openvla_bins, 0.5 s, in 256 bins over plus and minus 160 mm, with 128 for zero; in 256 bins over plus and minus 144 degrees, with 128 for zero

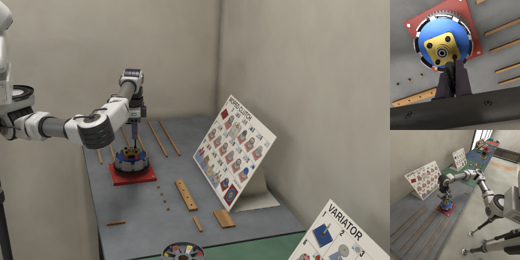R -225 20 1821, -2 92 40, -11 -40 91, 4. Base. Camera 903, 3 -92 -40

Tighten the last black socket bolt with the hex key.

128 128 127 129 101 117 0 128 128 128
